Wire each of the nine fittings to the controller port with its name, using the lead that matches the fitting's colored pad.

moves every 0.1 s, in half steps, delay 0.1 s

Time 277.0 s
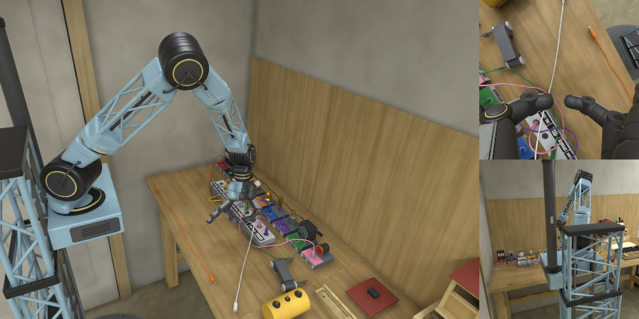C529 R511706492502595469400504505016t500479658i530624657m500518660r470622659e466545463

R501520404461492510500
R502522402460494511500
R502524400462494512500
R503524398464496514500
R501524396464498514500e539552509
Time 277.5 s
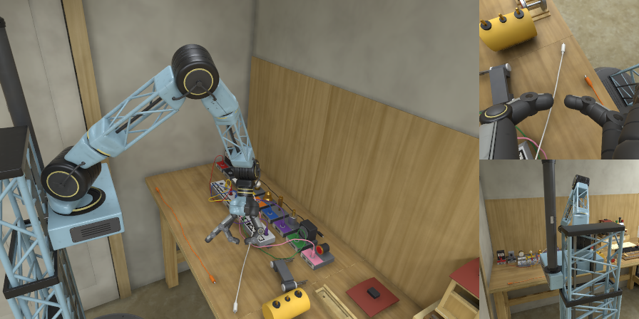C529 R511710466495581442400494500016t500479658i530624657m500518660r470622659e473553467

R501528398466500513500e542558505
R502534400471500512500e542560504
R502538412475502511500e541558501
R502544429482502508500
R503548451
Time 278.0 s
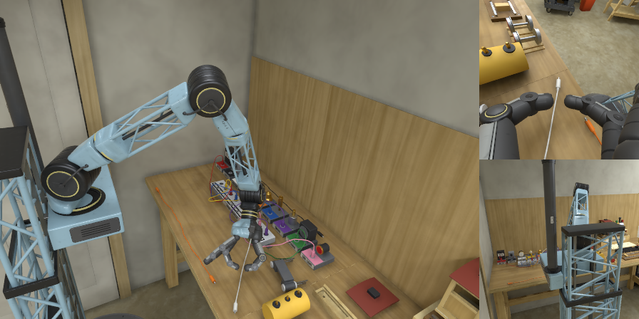C529 R511719443487565425401484503016t500479658i530624657m500518660r470622659e483567467

R502550474496500501500
R498536491
hold
R500502500500500500500
R500498500
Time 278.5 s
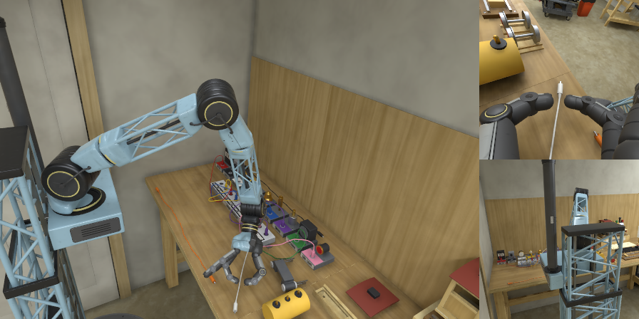C529 R511726440486563424401483504016t500479658i530624657m500518660r470622659e486574467

hold
hold
R489524487500502500500
R479550475
R478566472500502500500
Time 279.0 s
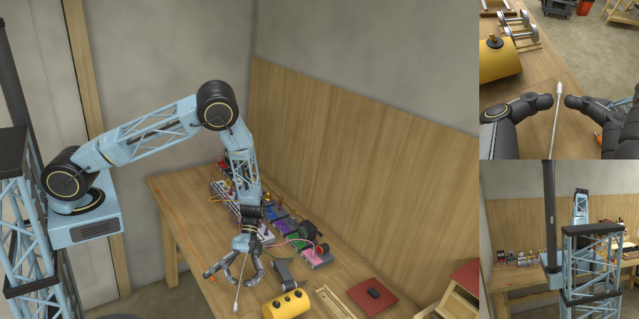C529 R509730437485563424402483505016t500479658i530624657m500518660r470622659e488577467

R486560482500502498500
R492548492e517540496
R497536497
R498522500
hold
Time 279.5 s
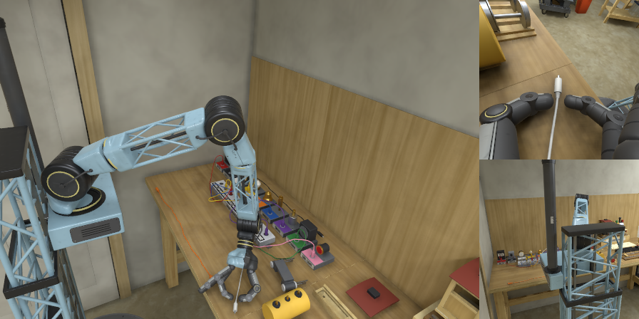C529 R507741435485563424401484506015t500480657i530624657m500518660r470622659e492586467

Rt500500501
hold
hold
Rt500502501m500496500r500502498
Rt500504501m500495500
Rm500495500
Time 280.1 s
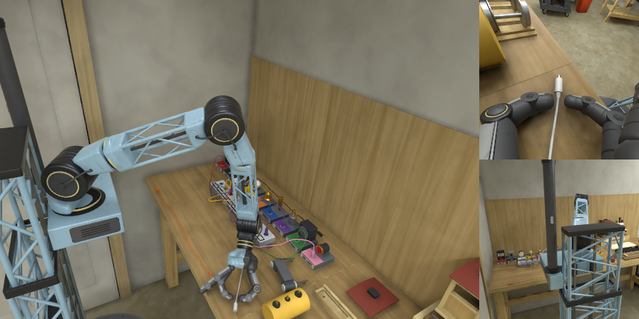C529 R507741435486564424401485506013t500481657i530624657m500516660r470622660e492586467

Rt500504501m500495500r500503497
Rt500504501m500495500
Rm500495500
Rt500504500m500495500
Rt500504500
